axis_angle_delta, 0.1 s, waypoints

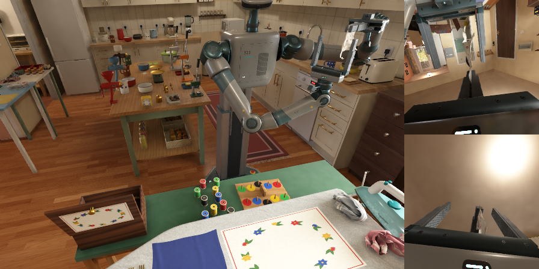R 450 191 1459, 0 0 100, 94 35 0, 126. L 472 217 1502, 35 -94 0, 94 35 0, 2. Base. Camera 1242 -607 1633, -82 21 -54, 27 96 -3

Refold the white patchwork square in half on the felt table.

right position: 0.4 0.4 0.2; rotation: -0.95 -0.32 -0.07 0.4; gripper: 11.0
left position: 0.0 0.0 0.0; rotation: -0.85 -0.01 -0.52 0.5; gripper: 0.0
base: 0.0 0.0 0.0
